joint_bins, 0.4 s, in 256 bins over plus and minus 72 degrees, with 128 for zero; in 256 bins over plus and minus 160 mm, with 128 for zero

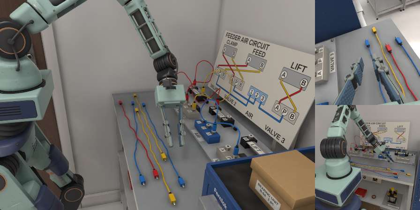R joints -20 54 -23 104 -43 41 -44, 495 -190 80, -6 -72 -69, -100 8 0, 24. Torso joints 401. Base. Camera 272 -794 504, 23 87 -43, 97 -25 2

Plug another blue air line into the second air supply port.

122 137 120 133 118 120 139 44 128 128 128 128
